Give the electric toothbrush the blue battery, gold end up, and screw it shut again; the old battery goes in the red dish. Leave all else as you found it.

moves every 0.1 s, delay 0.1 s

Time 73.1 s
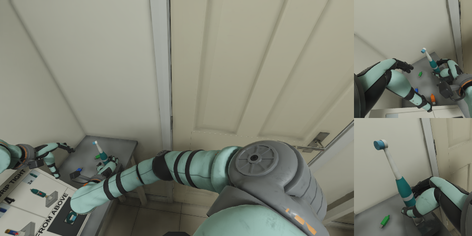C540 R423642344443544569577500564034t512516605i518563606m503562605e497602313 L406610321517598502512500401081t513510603i520411604m505411605e395583226

Rt501506500i500494500m500495500
R501498500m500490500
R502498500t500506500i500494500m500495500
Rt500506500i500493500m500494500
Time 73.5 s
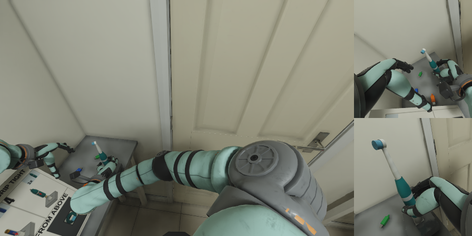C540 R423643344443544569577500564025t513520605i518558606m503557606e497602313 L406610321517598502512500401081t513510603i520411604m505411605e395583226

R501498500500499500500t501509498i500494499m500498499
R501498500t502518494i499489496m500494497
R502499500500495500500t503528489i499483493m500491496
R502498501500486500500
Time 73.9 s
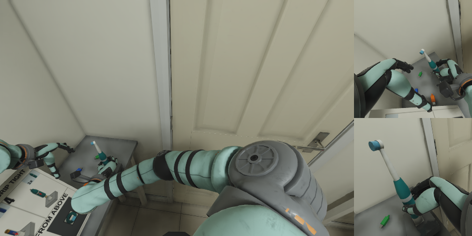C540 R423643344442544568576500565021t513522605i518556606m503556605e498602314 L406610321517598502512500401081t513510603i520411604m505411605e395583226

R503498502500476500500i499482493m501490496
R504498504500467500500e547502532
R505498505500462501500e552495536
R504499505500460501500e550488534
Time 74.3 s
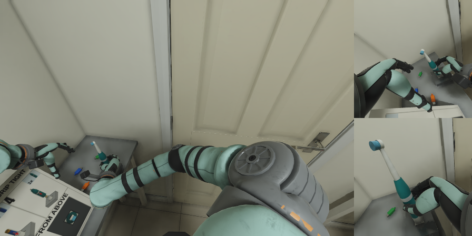C540 R423642345420545541545499589020t513523604i517555605m504556605e517603327 L406610321517598502512500401081t513510603i520411604m505411605e395583226

R502499504500459501500e544481530
R501498504500458500500
R501498504500458500500
R500498504499459501500
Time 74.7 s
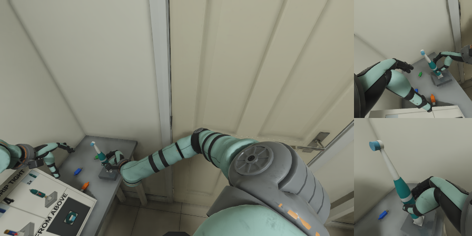C540 R423642345411544488486499599020t513523604i516555605m504556605e532594338 L406610321517599502512500401081t513510603i520411604m505411605e395583225

R498497504499459500500
R498498504500461499500
R501501504500464498500t502527489m500491497e482525479
R502501504500469499500e467511486
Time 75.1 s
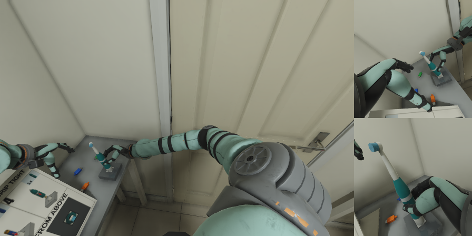C540 R422642345434544440433500574020t513522605i516555605m504555605e532601333 L406610321517599502512500401081t513510603i520411604m505411605e395583225

R499499501500476501500e461501490
R499499499499487500500
R500499498500495500500
hold
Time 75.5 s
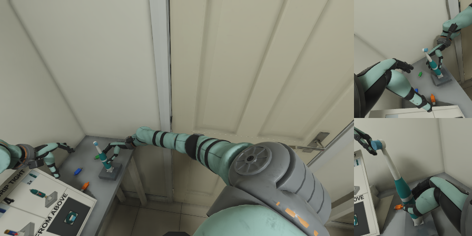C540 R423643346454544423414500552020t513523604i516555605m503556605e522601331 L406610321517599502512500401081t513510603i520411604m505411605e395583225

hold
Rt501519494i500487496m500493498
R500499498500501499500t500506498i500496499m500498499
Rt500499500i500501500m500501500
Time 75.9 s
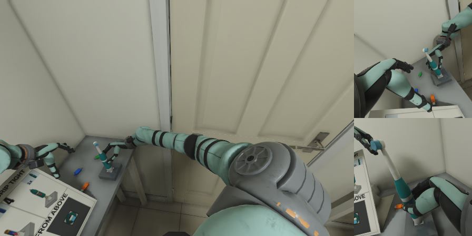C540 R423642346454544423414500551021t513522604i516556605m503556605e522601331 L406610321517599502512500401081t513510603i520411604m505411605e395583225

R501499498500503500500t500499500i500502500
R502499498499511501500t500499500i500502500m500502500
R503499497499520501500t500498500i500502500m500503500
R503499496499528501500t500494500i500505500m500506500
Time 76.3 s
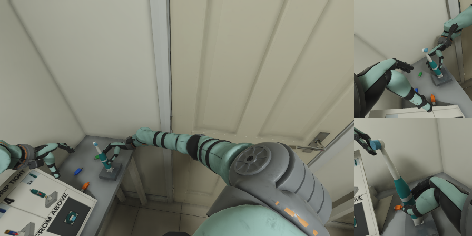C540 R423643346445543429421500561025t513520604i517558605m503558605e530603331 L406610321517598502512500401081t513510603i520411604m505411605e395583225

R502497494499532503500t500495500
R502495493499534504500t500497500i501503500m500503500e507473522
R503497494499537503500
R503501496499540501500
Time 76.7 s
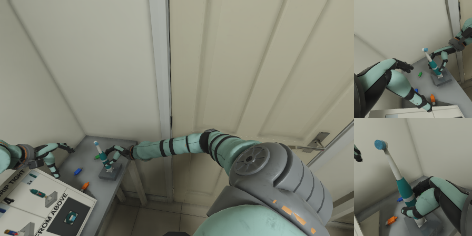C540 R423642345416539462459499591035t513515604i517563605m503563605e535595338 L406610321517599502512500401081t513510603i520411604m505411605e394583226

R501501494500540500500t500501500
R500500493500541499500
R499499493500541498500
R498499493499541498500e450517467
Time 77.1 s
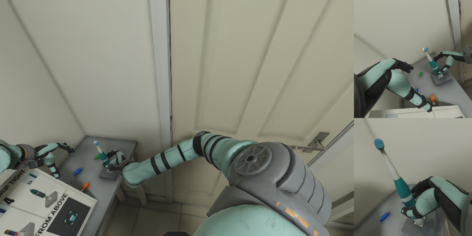C540 R424642345409539516517500598034t513516604i518563605m503563605e524604328 L406610321517599502512500401081t513510603i520411604m505411605e395583225

R497499494499542498500e442508464
R496498494498538497500e441497466
R496498494498531497500e448490469
R498498496499522498500e463491476
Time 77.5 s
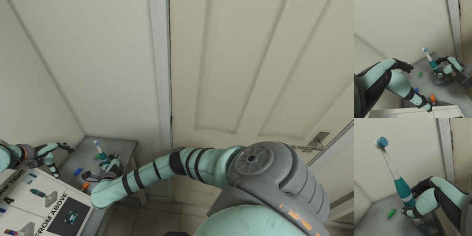C540 R423643344433543561567500574034t513516604i518563605m503563605e502604316 L406610321517599502512500401081t513510603i520411604m505411605e395583226

R500498498
hold
hold
hold
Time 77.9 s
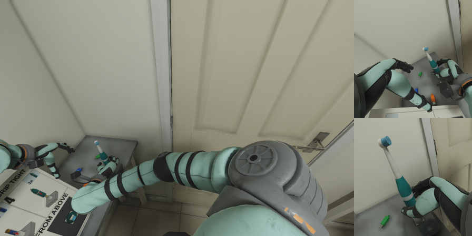C540 R423643344443544569577500564034t513516604i518563605m503563605e498603313 L406610321517598502512500401081t513510603i520411604m505411605e395583226

hold
Rt500503500i500497500m501498500
R501498499t500508500i500492500m501492500
Rt500502500i500498500m500499500
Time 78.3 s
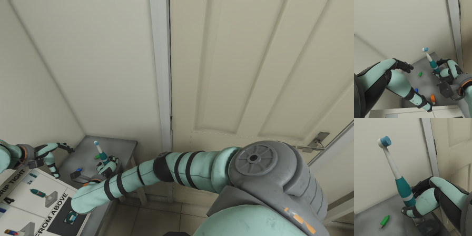C540 R423643344443544569577500564031t513518604i518561605m503562605e497603313 L406610321517598502512500401081t513510603i520411604m505411605e395583226

R501498499t501511498i500493498m500497499
R501498499500499500500t502520494i500488496m500494498
R501498500500497500500t502526490i499483494m500491497
R502498501500489500500t502524491
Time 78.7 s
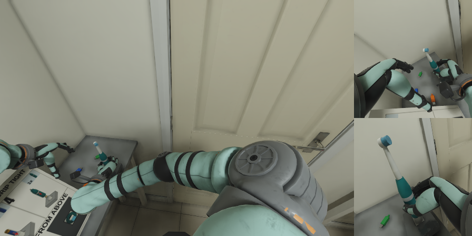C540 R423643344442544568576500565021t513524604i518557605m504558605e498603313 L406610321517598502512500401081t513510603i520411604m505411605e395583226

R503498502500480500500i499483495m500492498
R505498503500470500500e544503530
R505498505500463501500t503523491e552497535
R504498505500460501500e552490535
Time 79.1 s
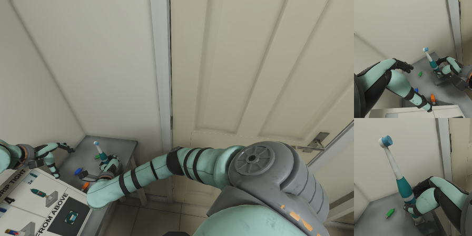C540 R423643345422544544549499587020t512524604i517557605m503558605e516604325 L406610321517598502512500401081t513510603i520411604m505411605e395583226

R503499504500459500500e547483532
R501498504500458500500e539478528
R500498504500458501500e530476523
R500498504499459501500e521482516
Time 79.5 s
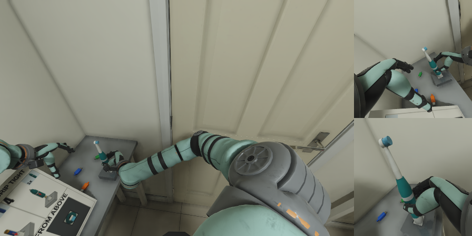C540 R422642345411544492491499600020t513524604i517557605m503558605e532596337 L406610321517599502512500401081t513510603i520411604m505411605e395583225

R499497504499459500500e513498503
R498497505500459499500e502518488
R500499505500461499500e484523481
R501501504500467499500e469515483
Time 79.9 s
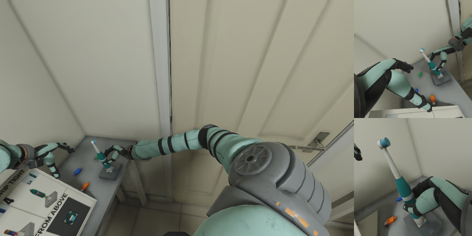C540 R422642345432545442435500576020t513524604i517557605m503557605e532600334 L406610321517599502512500401081t513510603i520411604m505411605e395583225

R499499501500474500500e461504488
R499499499500484500500
hold
hold
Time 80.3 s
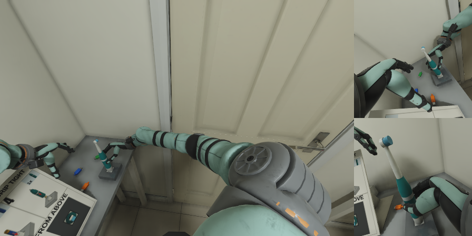C540 R423642345454544423414500551020t513524604i517557605m503558605e522600331 L406610321517599502512500401081t513510603i520411604m505411605e395583225

hold
Rt500513496i500490497m500495498
Rt500501500i500499500m500499500
R500498499500501500500t500499500i500501500m500501500
